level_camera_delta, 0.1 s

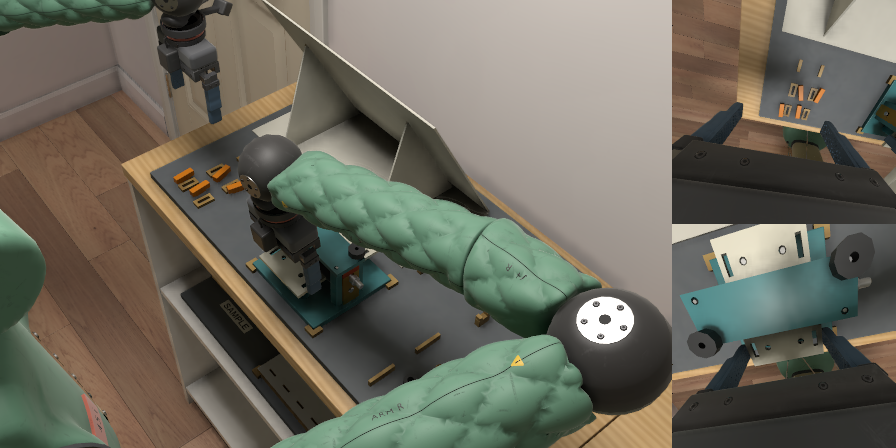R -75 950 812, 8 100 6, 62 0 -79, 99. L -242 861 1100, 0 100 0, 61 0 -79, 109. Camera 1033, -1 73 68, 100 1 0

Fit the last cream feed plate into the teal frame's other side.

R501501500500500500490 L500500500
